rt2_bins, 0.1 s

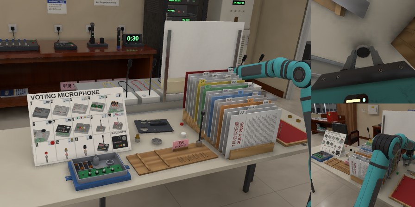R 850 241 30, 6 11 -99, -86 52 0, 40. Base. Camera -909 887 737, 92 -11 -37, -9 -99 7

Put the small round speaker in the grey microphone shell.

0 129 128 141 128 128 132 177 128 128 128
